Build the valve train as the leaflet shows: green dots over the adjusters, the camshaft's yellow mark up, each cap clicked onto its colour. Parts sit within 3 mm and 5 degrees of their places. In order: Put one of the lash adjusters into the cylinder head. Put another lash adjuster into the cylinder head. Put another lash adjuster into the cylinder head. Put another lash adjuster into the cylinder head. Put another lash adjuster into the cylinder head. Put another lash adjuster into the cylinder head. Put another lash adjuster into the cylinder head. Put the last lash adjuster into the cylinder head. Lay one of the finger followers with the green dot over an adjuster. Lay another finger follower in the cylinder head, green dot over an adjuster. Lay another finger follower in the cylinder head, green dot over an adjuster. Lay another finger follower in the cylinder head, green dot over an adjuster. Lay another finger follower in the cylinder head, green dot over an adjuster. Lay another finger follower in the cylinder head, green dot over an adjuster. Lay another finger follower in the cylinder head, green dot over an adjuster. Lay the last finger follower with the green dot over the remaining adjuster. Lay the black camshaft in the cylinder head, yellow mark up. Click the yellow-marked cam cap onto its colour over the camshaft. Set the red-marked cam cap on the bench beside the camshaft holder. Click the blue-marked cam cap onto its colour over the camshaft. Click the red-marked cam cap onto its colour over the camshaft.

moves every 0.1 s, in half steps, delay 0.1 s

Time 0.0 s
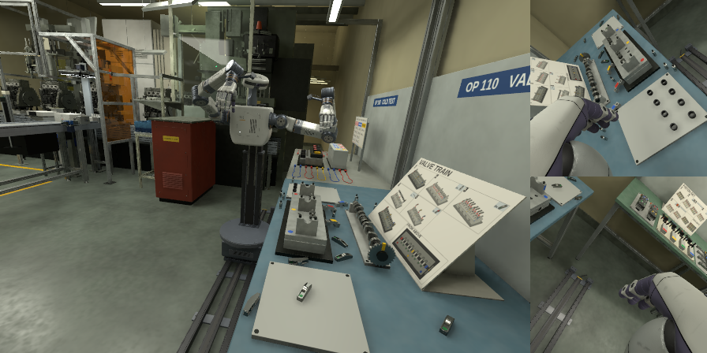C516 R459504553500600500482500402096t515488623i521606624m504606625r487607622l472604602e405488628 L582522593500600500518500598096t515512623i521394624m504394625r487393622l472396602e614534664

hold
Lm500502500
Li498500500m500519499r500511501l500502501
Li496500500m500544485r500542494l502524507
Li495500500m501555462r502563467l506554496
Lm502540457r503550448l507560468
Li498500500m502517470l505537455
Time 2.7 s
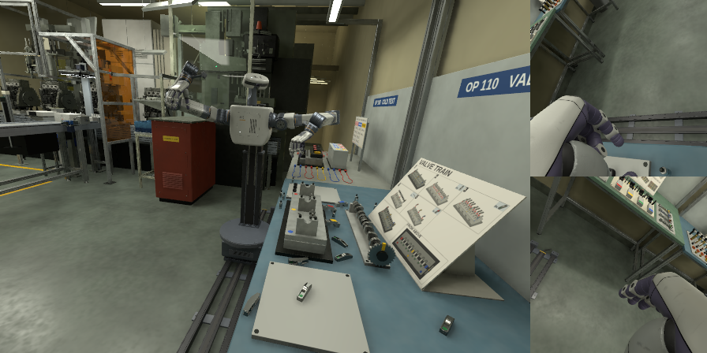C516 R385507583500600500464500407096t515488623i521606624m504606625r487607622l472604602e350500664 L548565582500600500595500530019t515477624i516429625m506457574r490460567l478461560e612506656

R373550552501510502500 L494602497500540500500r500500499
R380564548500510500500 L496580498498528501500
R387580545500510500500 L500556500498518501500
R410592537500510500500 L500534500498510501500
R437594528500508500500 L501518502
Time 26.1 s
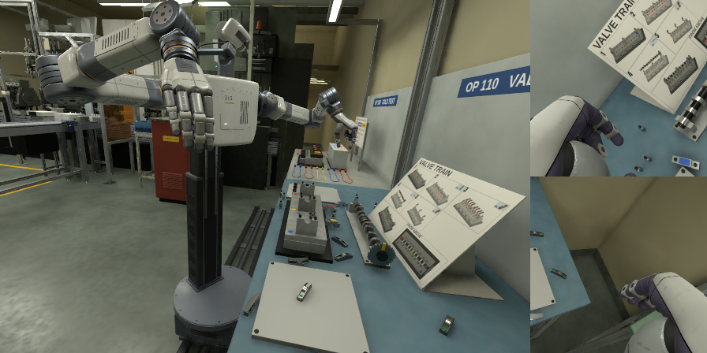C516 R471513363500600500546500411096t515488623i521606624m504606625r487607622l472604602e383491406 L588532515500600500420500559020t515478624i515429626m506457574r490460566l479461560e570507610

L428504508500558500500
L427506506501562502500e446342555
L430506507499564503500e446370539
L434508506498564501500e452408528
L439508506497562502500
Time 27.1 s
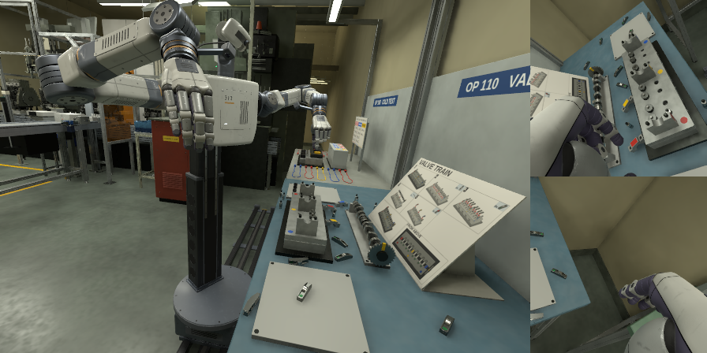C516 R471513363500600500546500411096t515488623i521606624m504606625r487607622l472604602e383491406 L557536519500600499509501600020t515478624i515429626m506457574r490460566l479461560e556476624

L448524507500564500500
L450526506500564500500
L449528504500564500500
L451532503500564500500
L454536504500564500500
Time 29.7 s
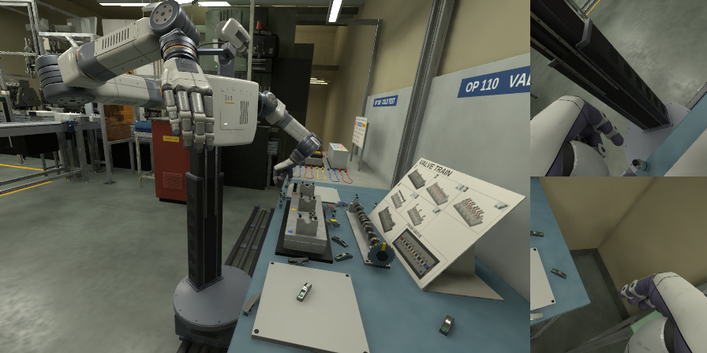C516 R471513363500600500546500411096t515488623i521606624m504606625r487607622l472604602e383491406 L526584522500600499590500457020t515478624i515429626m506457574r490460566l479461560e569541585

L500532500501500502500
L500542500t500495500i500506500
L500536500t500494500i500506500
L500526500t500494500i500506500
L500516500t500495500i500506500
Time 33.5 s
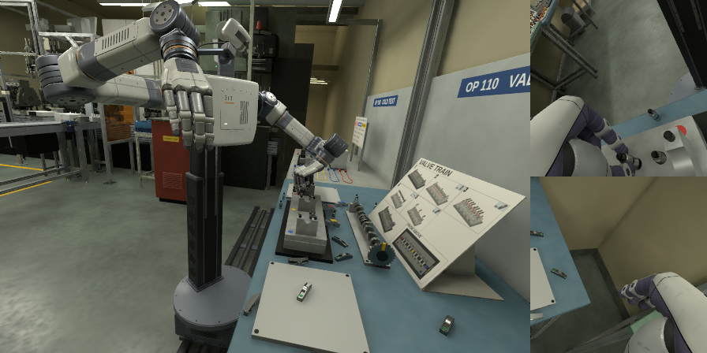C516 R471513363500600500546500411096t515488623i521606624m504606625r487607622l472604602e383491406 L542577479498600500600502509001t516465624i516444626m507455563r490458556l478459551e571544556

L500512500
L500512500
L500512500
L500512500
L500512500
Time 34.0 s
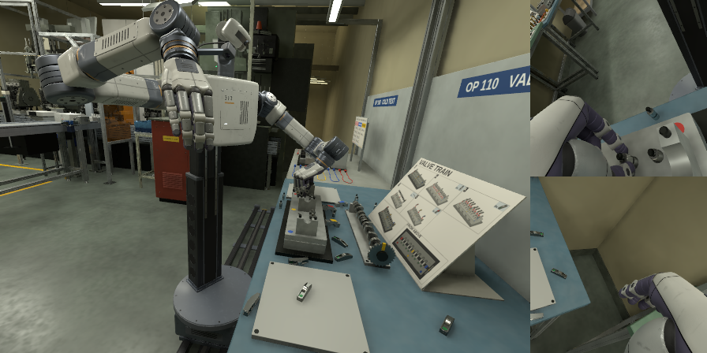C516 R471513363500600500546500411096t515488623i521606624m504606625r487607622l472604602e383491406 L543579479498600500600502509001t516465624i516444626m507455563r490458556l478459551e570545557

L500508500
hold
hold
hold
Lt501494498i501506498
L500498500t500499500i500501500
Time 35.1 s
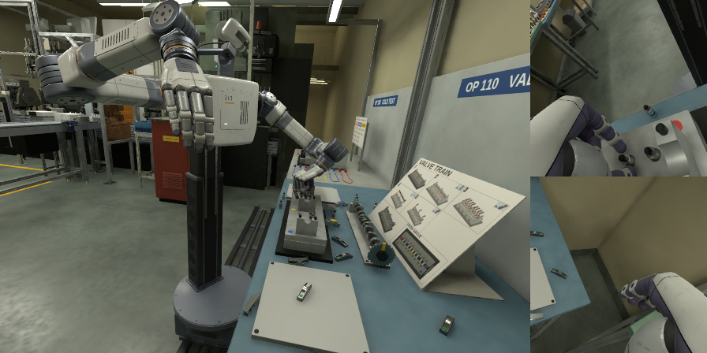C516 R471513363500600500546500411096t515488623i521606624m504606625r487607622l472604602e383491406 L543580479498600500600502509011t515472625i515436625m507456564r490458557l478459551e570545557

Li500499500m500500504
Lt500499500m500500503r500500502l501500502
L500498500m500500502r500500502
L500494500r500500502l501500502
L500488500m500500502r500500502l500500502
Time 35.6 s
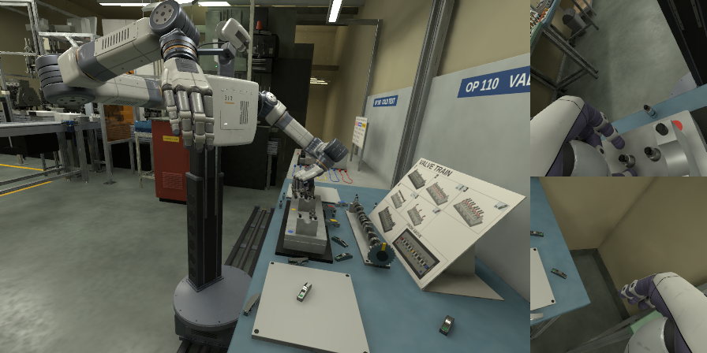C516 R471513363500600500546500411096t515488623i521606624m504606625r487607622l472604602e383491406 L543580479498600500600502509013t515473625i515433625m507457570r490459563l479461557e570545557

L500476500m499500502r500500502
L501458502m499500502r500500502l500500502e513480495
L498436508m500500502
L494418517m500499502
L483414542
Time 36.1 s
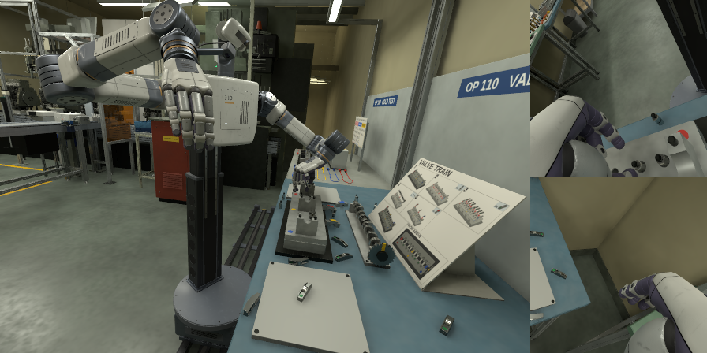C516 R471513363500600500546500411096t515488623i521606624m504606625r487607622l472604602e383491406 L542569480498600500600502509013t515473625i515433625m506457573r490459565l479461560e573541557

L469426577502502499500
L458456606
L451492622
L455534617500500500500
L461574600
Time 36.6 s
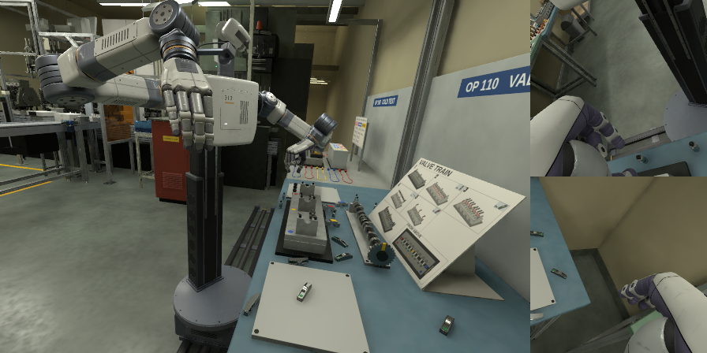C516 R471513363500600500546500411096t515488623i521606624m504606625r487607622l472604602e383491406 L533561503499600500600501508013t515473625i515433625m506456574r490459566l479461560e574536577

L473594569500500500500
L482598541
L492582518
L497562506
L500540500
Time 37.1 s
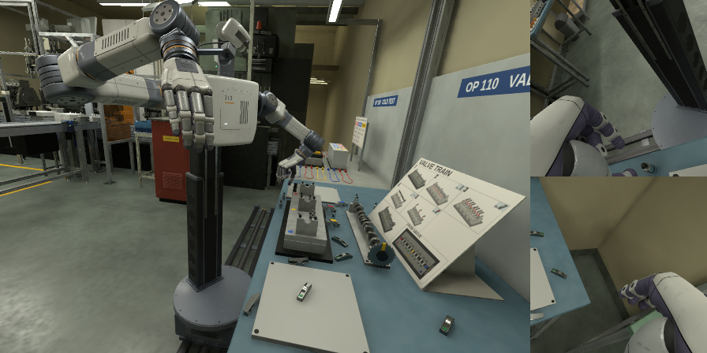C516 R471513363500600500546500411096t515488623i521606624m504606625r487607622l472604602e383491406 L529581513499600500600501508013t515473625i515433625m506456574r490459566l479461560e568538591

L500522500
L500510500
L500504500
hold
hold
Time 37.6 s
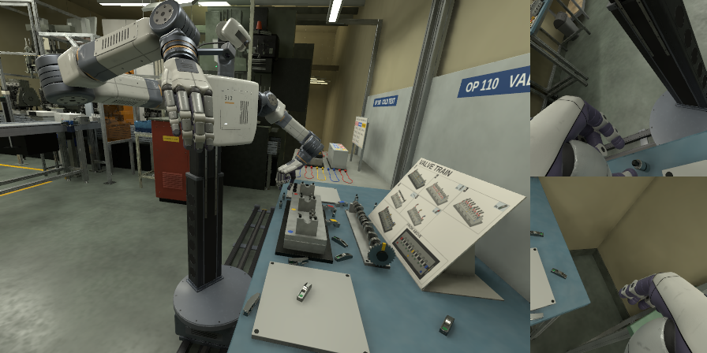C516 R471513363500600500546500411096t515488623i521606624m504606625r487607622l472604602e383491406 L529584513499600500600501508013t515473625i515433625m506456574r490459566l479461560e567539591

L500514500
L500528500498500501500
L498536501
L498532501
L500526500
L500520500
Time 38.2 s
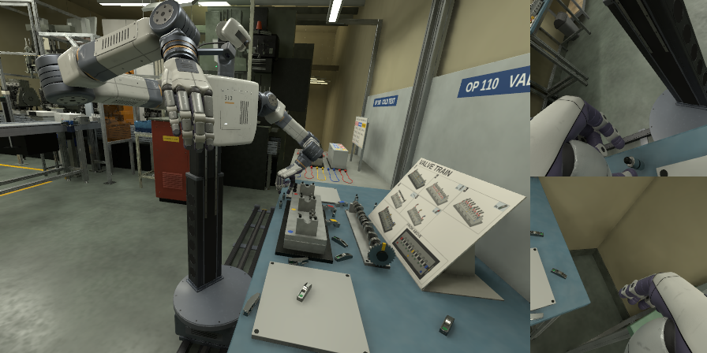C516 R471513363500600500546500411096t515488623i521606624m504606625r487607622l472604602e383491406 L529590513499600499600501508013t515473625i515433625m506456574r490459566l479461560e565541592

L500512500
L500506500
hold
hold
Lt500495500i500505500
hold
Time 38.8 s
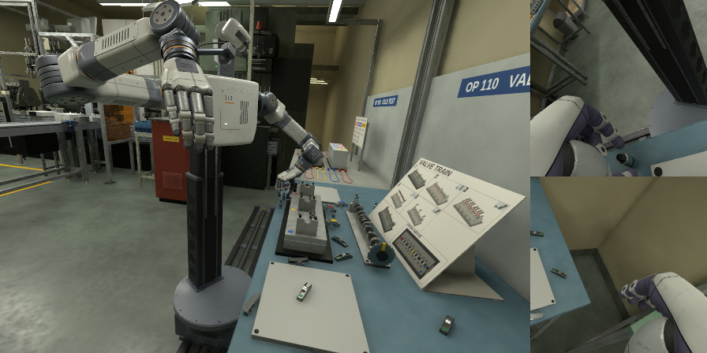C516 R471513363500600500546500411096t515488623i521606624m504606625r487607622l472604602e383491406 L529592513499600499600501508013t515473625i515433625m506456574r490459566l479461560e565542592

Lt500495500i500505500
Lt499495500i500505500
Lt500495500i501505500
Lt500495500i501505500
Lt500499499i500502499
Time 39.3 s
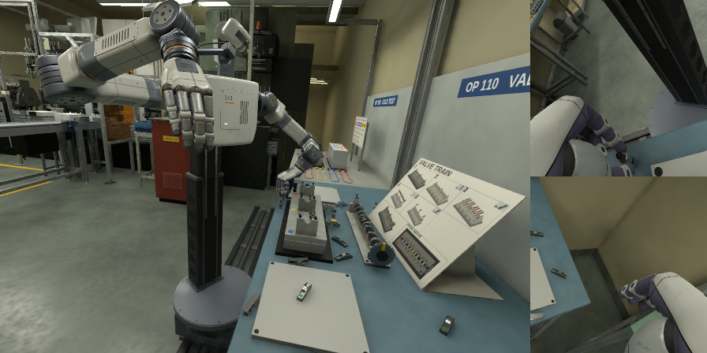C516 R471513363500600500546500411096t515488623i521606624m504606625r487607622l472604602e383491406 L529592513499600499600501508002t515465625i516441626m506456574r490459566l479461560e565542592

Lt500495498i500506498m500500499l500500499
Lt501490497i501509497m500500497r500500497l500500497
Lt501488496i502511496l501500497
Lm500500497r500500497
L500494500t501488496i502511496m500500497r500500497l501499498
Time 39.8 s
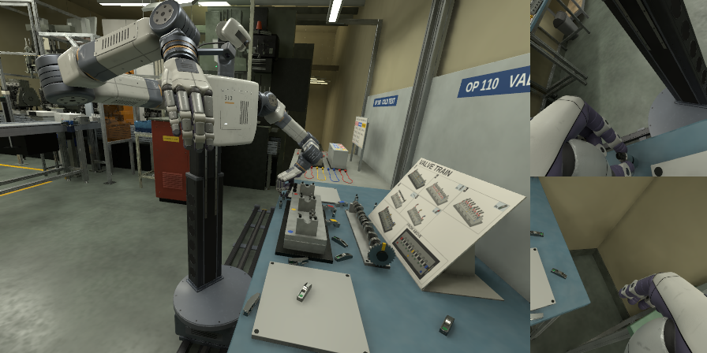C516 R471513363500600500546500411096t515488623i521606624m504606625r487607622l472604602e383491406 L529592513499600499600501508000t515464624i516443625m506456572r490459563l479461557e565542592

L499484498m500500497l501499498
L501464497500496500500m500500497r500500497l500500498
L501448495500492500500m500500497r500500497l500500498
L506432483500486500500
L509422464502480499500m500500497r500499497l500499498
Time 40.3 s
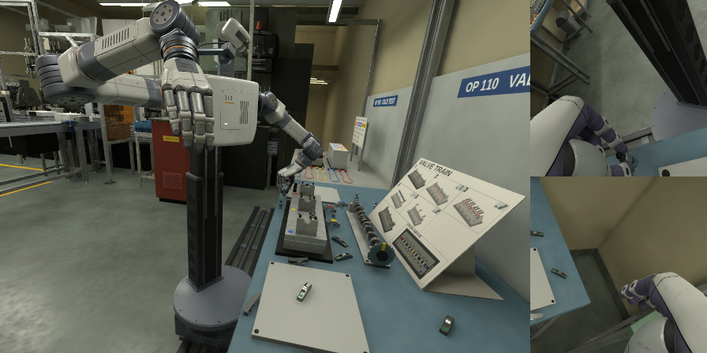C516 R471513363500600500546500411096t515488623i521606624m504606625r487607622l472604602e383491406 L529585513499600499599501511000t515464624i516443625m506456567r490459559l479460554e567539592

L517422434502474499500
L524430407500468500500m500500497l500499498
L530448385500464500500m500499498r499499499
L532466377500462500500
L532484377500464500500
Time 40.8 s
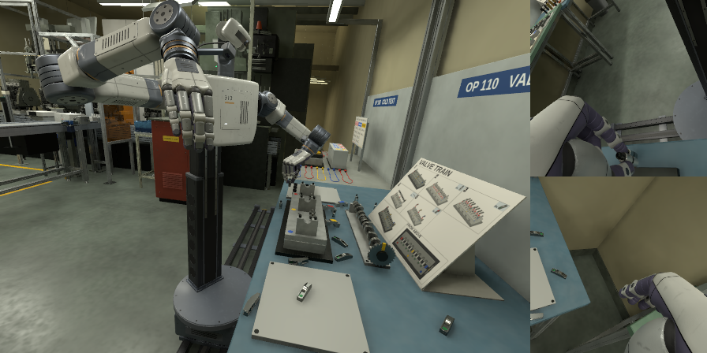C516 R471513363500600500546500411096t515488623i521606624m504606625r487607622l472604602e383491406 L534570496499600499595501532000t515464624i516443625m506455563r490458556l478459551e570541579

L530498382500466500500
L526518399500472500500
L522532422500478500500
L513540455499488498500
L506536483499494498500
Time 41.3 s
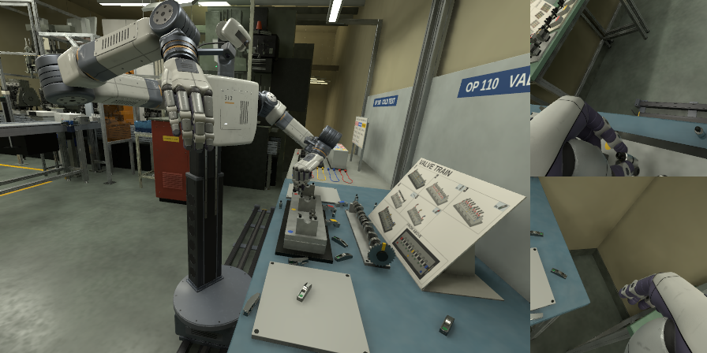C516 R471513363500600500546500411096t515488623i521606624m504606625r487607622l472604602e383491406 L540571469499600500583501556001t515464624i516443625m506455563r490458556l478459551e569545557

L501526497
L500514500
L500506500
hold
hold
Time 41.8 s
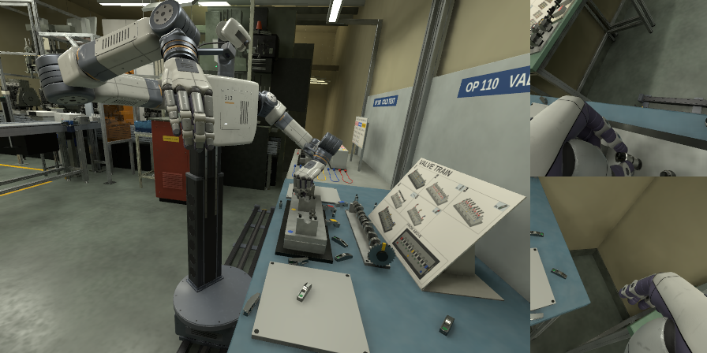C516 R471513363500600500546500411096t515488623i521606624m504606625r487607622l472604602e383491406 L541576468499600500582501557001t515464624i516443625m506455563r490458556l478459551e569547558

hold
hold
L503502501498500504500
L504504500496500509500
L504508500
L501510502t502488497r500499500l500499500
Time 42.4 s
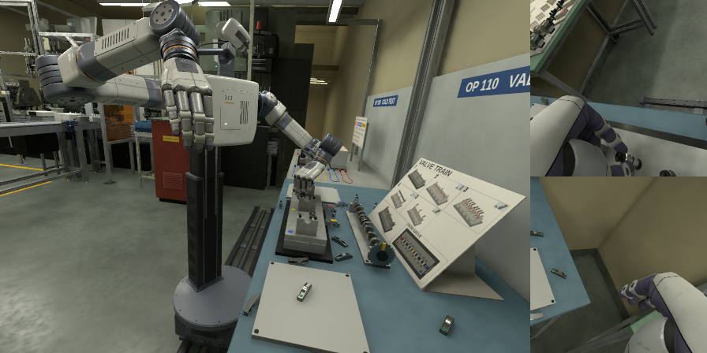C516 R471513363500600500546500411096t515488623i521606624m504606625r487607622l472604602e383491406 L541576468497600499582503557001t515464624i516443625m506455563r490458556l478459551e568547559

L500510500
L500512500
L500512500
L500512500
L500510500
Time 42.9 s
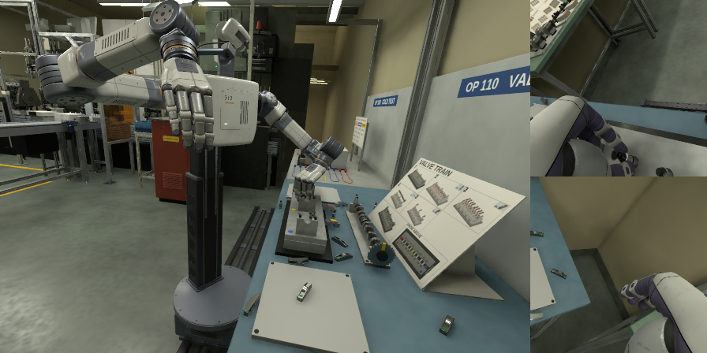C516 R471513363500600500546500411096t515488623i521606624m504606625r487607622l472604602e383491406 L541579468496600498582505557001t515464625i516443625m506455563r490457556l478458551e567548560

L500510500
hold
hold
hold
Lt502491497i501508498
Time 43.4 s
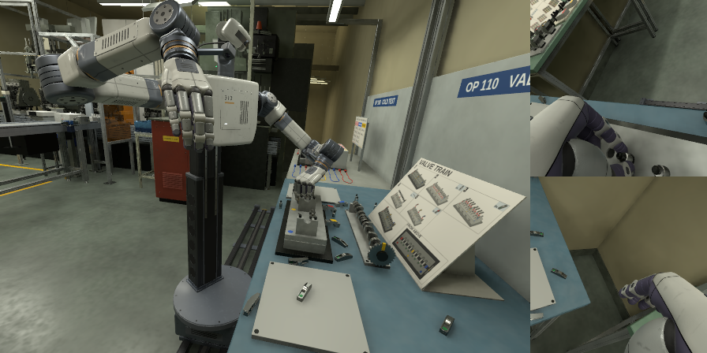C516 R471513363500600500546500411096t515488623i521606624m504606625r487607622l472604602e383491406 L541581468496600498582505557001t515464625i516443625m506455563r490457556l478458551e567548560

Lt500497499i500503499
L500496500t500501500i500499500
Lt500503500i500497500
L500490500t500505500i500495500
L500486500t500513500i499487500m500502503r500502503l501502502
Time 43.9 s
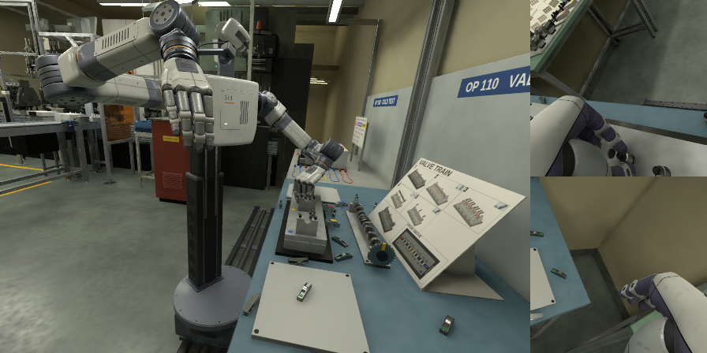C516 R471513363500600500546500411096t515488623i521606624m504606625r487607622l472604602e383491406 L541580468495600498582505557005t515467625i516439626m506455563r490457556l478458551e567548560

L501468502t500511500i499490500m500501503r500503504l500501503
L509454507t500507500m500501507r500502506l500501504
L533450525496500498500m500500506l500501503
L560460546495502496500m500500506l501502504
L587476565494502494500m500501503r500500502
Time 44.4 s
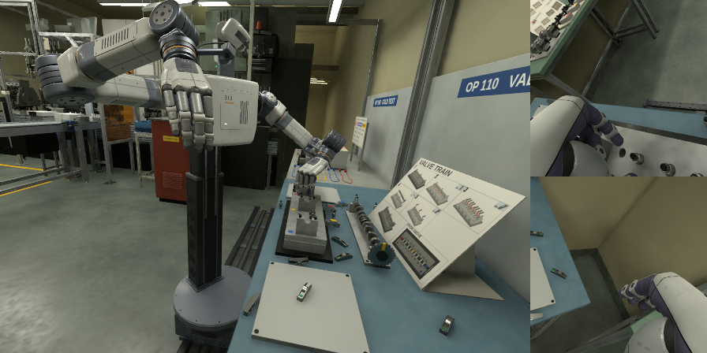C516 R471513363500600500546500411096t515488623i521606624m504606625r487607622l472604602e383491406 L547571472497600496582505557020t515478625i515429626m506457571r490460563l478460556e570544563

L601488577493504492500m500500502r500500502l501501503
L610496584490504492500m500500502r500500502
L611500586490504492500r500500502
L610502584490504492500
L609502582489504490500t500499500
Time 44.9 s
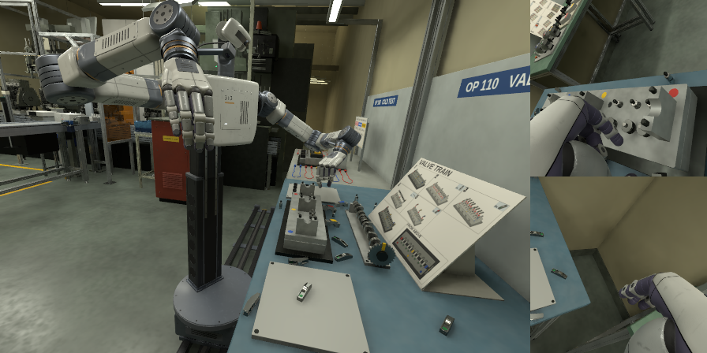C516 R471513363500600500546500411096t515488623i521606624m504606625r487607622l472604602e383491406 L570569489503599489584504554020t515478625i515429626m507457574r490460566l479462559e572537580

L612500583489504490500e499458566
L613502585489504490500
L613506585489504490500
L609512582489504490500
L608520580489504490500
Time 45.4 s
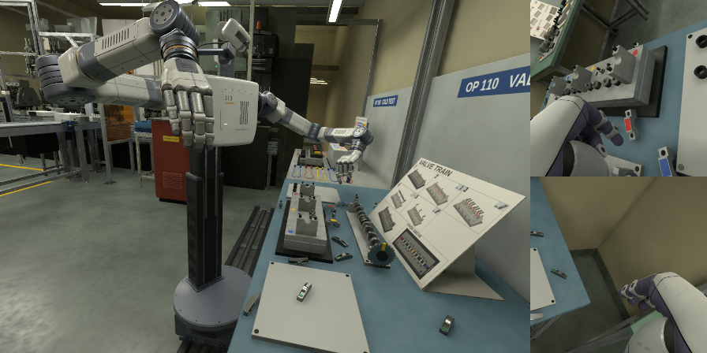C516 R471513363500600500546500411096t515488623i521606624m504606625r487607622l472604602e383491406 L599570510510597479586502551019t515477625i515429626m507457574r490460566l479462559e572528596

L601532577490504492500
L580546562494502494500
L560556546497502495500
L533554525498502497500
L515542510498500497500
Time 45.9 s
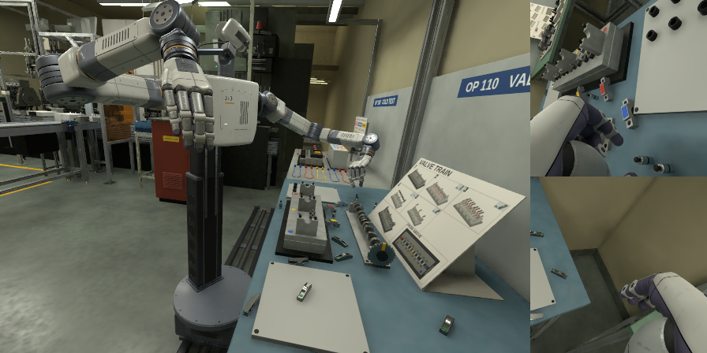C516 R471513363500600500546500411096t515488623i521606624m504606625r487607622l472604602e383491406 L617580524514595473587501549019t515477625i515429626m507457574r490460566l479462559e571529595

L503528501
L500516500
hold
hold
hold
L500516500t500494500i500506500
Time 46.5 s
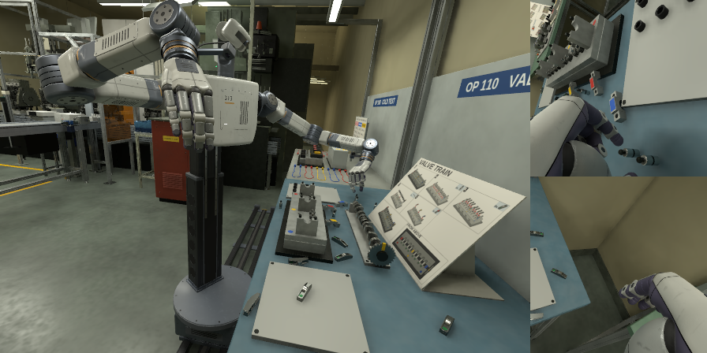C516 R471513363500600500546500411096t515488623i521606624m504606625r487607622l472604602e383491406 L617584524515595473587500549019t515477625i515429626m507457574r490460566l479462559e571530595

L498532501
L498542501t500494500i500506500
L500536500t500495500i501506500
L500526500t500495500i501506500
L500516500t500495500i501506500
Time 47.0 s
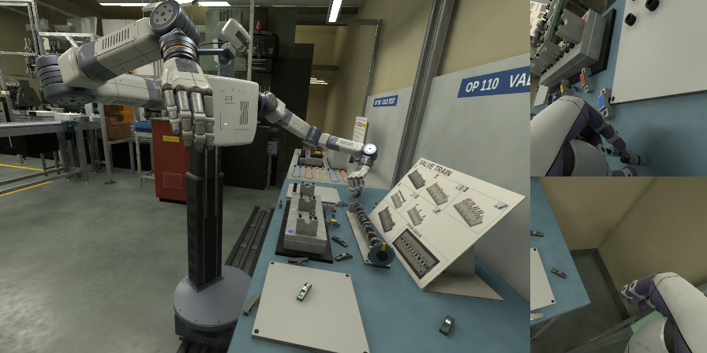C516 R471513363500600500546500411096t515488623i521606624m504606625r487607622l472604602e383491406 L617591524515595473587501549007t515469625i516437626m507457574r490460566l479462559e570533594

Lt500495500i500506500
L500502500t499494500i500506500
Lt500498499i500503499
Lt501494497i501506497m500500499r500500499
Lt502489496i502510496m500500497r500500497l500499498
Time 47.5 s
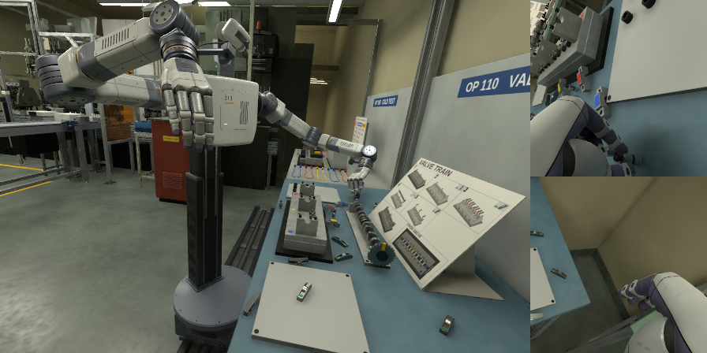C516 R471513363500600500546500411096t515488623i521606624m504606625r487607622l472604602e383491406 L617593524515595473587500549001t515466625i516442626m507457574r490460566l479462559e570534593

Lt501487496i502511496l501500497
L500492500i502511496m500500497r500500497l501499497
L499480498500502500500m500500497r500500497l501499497
L496460498500504500500m500500497r500500497e506478510
L490444492500508500500
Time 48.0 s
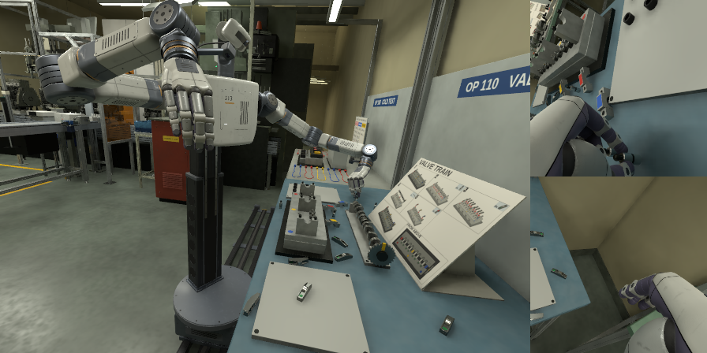C516 R471513363500600500546500411096t515488623i521606624m504606625r487607622l472604602e383491406 L617589524515595473588500548000t515464624i516443625m507457569r490460561l479460555e570532594

L474430480500514500500m500500497r500499497l500500498
L454424462500520500500
L428428440500528500500m500500497r500499497l500500498
L408438422500532500500
L392456411499538503500m500500497r500499498l500499499
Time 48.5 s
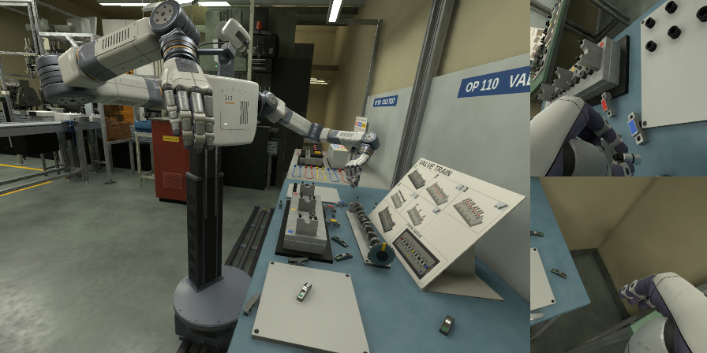C516 R471513363500600500546500411096t515488623i521606624m504606625r487607622l472604602e383491406 L604573514510595470595500532000t515464624i516443625m507456565r490459557l479460552e572529593

L391468409499540503500
L387480406499542503500
L388488404500542500500t502489496m500499499r499498499l500499499e511528419
L386494405500542500500
L386496405500544500500
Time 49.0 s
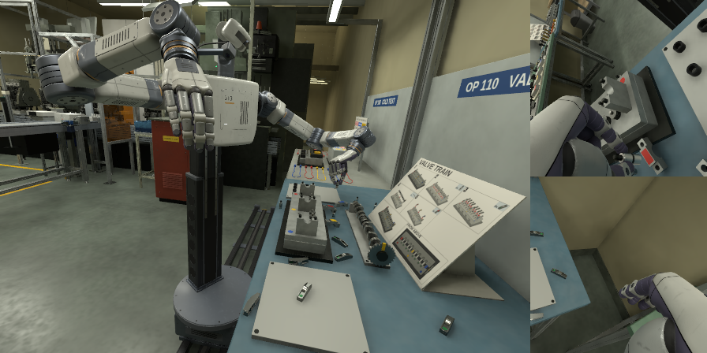C516 R471513363500600500546500411096t515488623i521606624m504606625r487607622l472604602e383491406 L577568491499595469600500498000t515464624i516443625m507456563r490457556l478458551e575535576

L387498406500542500500
L386500405498540501500
L389502405498536501500
L394506411498532501500
L409516424500526500500
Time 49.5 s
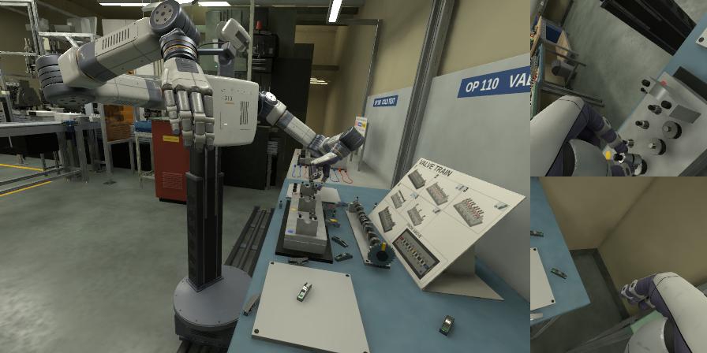C516 R471513363500600500546500411096t515488623i521606624m504606625r487607622l472604602e383491406 L550568469490595470594500467000t515464624i516443625m507455563r490457556l478458551e571542549

L427528439500520500500
L455534464500512500500
L479534484498506501500
L496524498
L500514500
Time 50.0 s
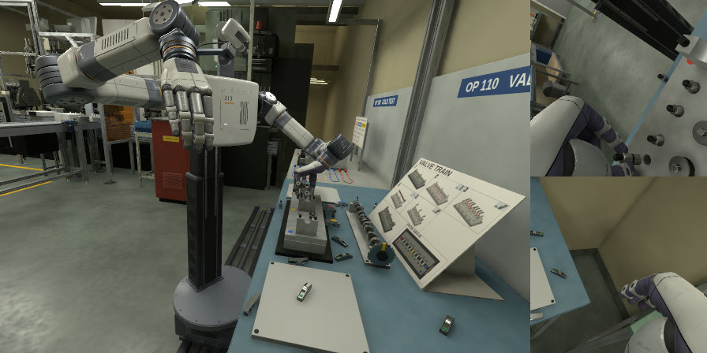C516 R471513363500600500546500411096t515488623i521606624m504606625r487607622l472604602e383491406 L540575461487595472591500458000t515464624i516443625m507455563r490457556l478458551e567544539

L500506500500500500500
hold
hold
hold
hold
L502500499501500502500
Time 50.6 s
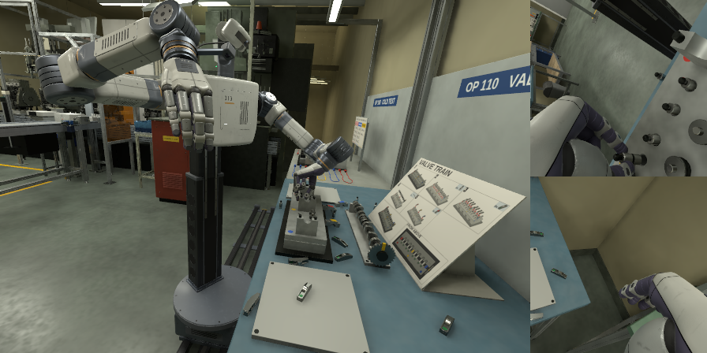C516 R471513363500600500546500411096t515488623i521606624m504606625r487607622l472604602e383491406 L539576461486595472591500458000t515464624i516443625m507455563r490457556l478458551e566545539

L503502498502500508500
L502506496503500510500
L502508499
L500510500
L500510500
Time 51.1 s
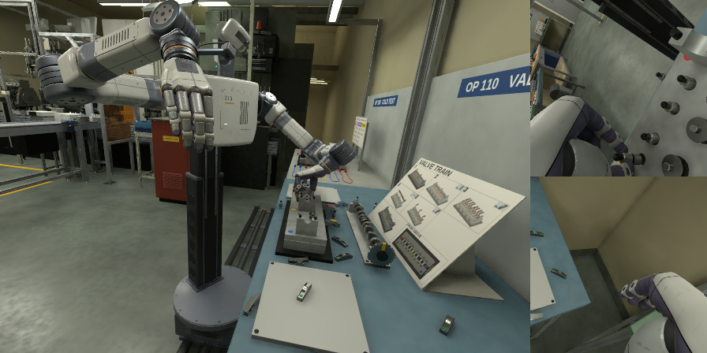C516 R471513363500600500546500411096t515488623i521606624m504606625r487607622l472604602e383491406 L540577461482595473590505458000t515464624i516443625m507455563r490457556l478458551e566545538

L500512500
L500512500
L500512500
L500512500
hold
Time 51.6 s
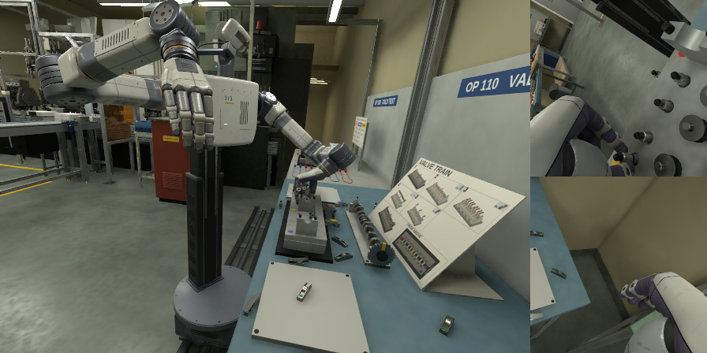C516 R471513363500600500546500411096t515488623i521606624m504606625r487607622l472604602e383491406 L540580461482595473590505458000t515464624i516443625m507455563r490457556l478458551e565546538

L500504500
L500502500
hold
hold
Lt501492498i501508497
L500498500t500497499i500503499
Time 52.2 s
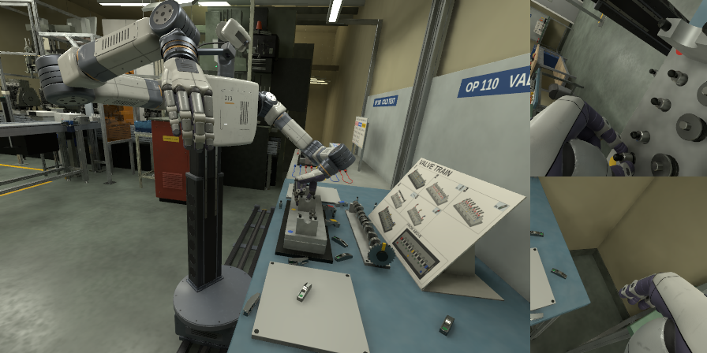C516 R471513363500600500546500411096t515488623i521606624m504606625r487607622l472604602e383491406 L540581461482595473590505458000t515464624i516443625m507455563r490457556l478458551e565547539

Lt500501500i500499500
Lt500503500i500497500
Lt500505500i500495500
Lt500507500i499492500m500499504r500502504l500502504
Lt500505500i499494500m500501504l500501503
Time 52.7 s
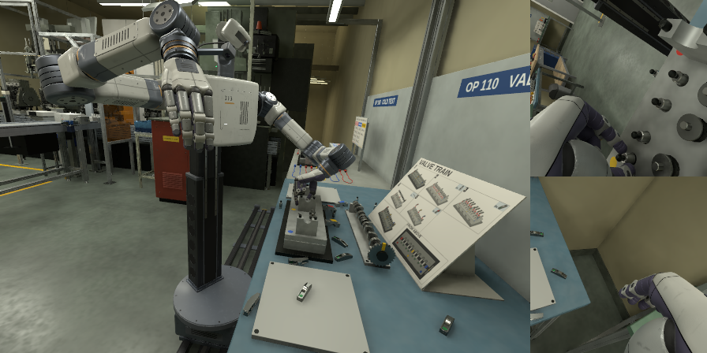C516 R471513363500600500546500411096t515488623i521606624m504606625r487607622l472604602e383491406 L540581461482595473591505458007t515469624i516438625m507455563r490457556l478458551e565546539

Lm500501508r500502507l501502506
Lm499500505r500500504l501500503
L500498500m499499504r500500504l500500503
L500496500m500500502l500500502
L500492500m500500502r500500502
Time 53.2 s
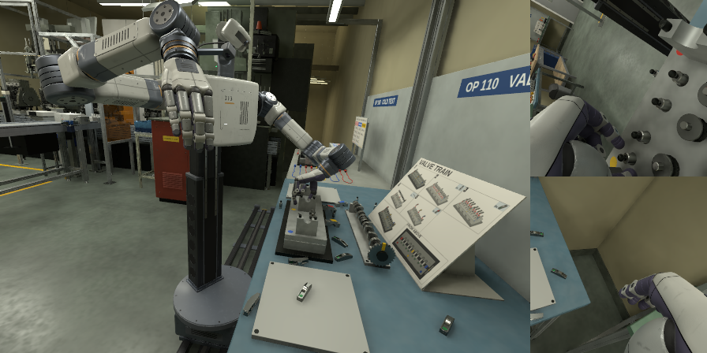C516 R471513363500600500546500411096t515488623i521606624m504606625r487607622l472604602e383491406 L540580461482595473591505458013t515473624i515433625m506456571r490459563l478460557e565546538

L500488500m500500502
L501472502m500500502r500501501l501500501
L499458505502498499500r500501501e514480501
L485448523507492496500e528468516
L471454545512486493500r500500501e530470536
